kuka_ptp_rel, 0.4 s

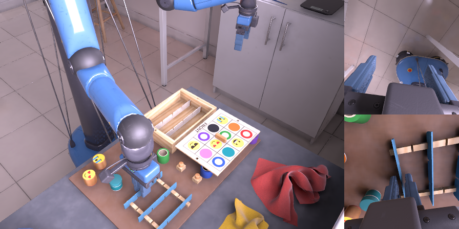R joints 34 12 86 0 -98 -107, 437 -452 793, -1 0 -100, 96 -29 -1, 16. L joints 12 10 100 0 -110 -12, 481 300 855, 0 0 -100, 0 -100 0, 94. Torso joints 693. Base. Camera 702 -821 1490, -31 65 -69, 90 43 0

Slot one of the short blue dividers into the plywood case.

R: GRIP(0.0)
